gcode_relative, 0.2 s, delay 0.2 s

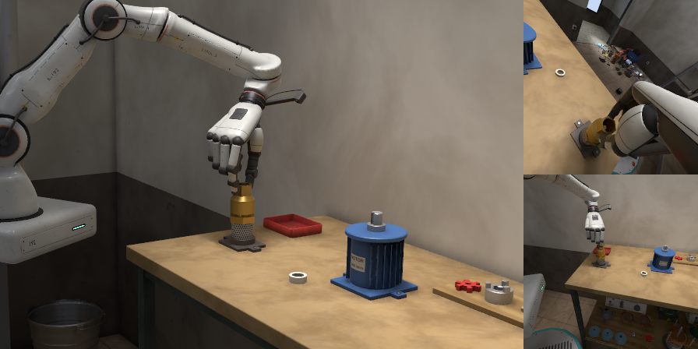R 513 310 150, 1 0 -100, -6 -100 0, 21, tips 22 35 177, 22 94 178, 9 61 105, -14 57 93, -30 56 85. Base. Camera 1475 -1476 585, -44 87 -20, 89 46 2

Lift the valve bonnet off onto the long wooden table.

G91 G1 X0.6 Y-0.9 Z0.9 A-0.2 B-0.1 C21.9 S4.1
M100 (thumb) 0.0 2.1 -0.7
M100 (index) 0.4 -3.6 -0.9
M100 (middle) 0.1 0.5 -3.4
M100 (ring) 0.0 0.0 -2.9
M100 (little) 0.5 0.9 -3.2
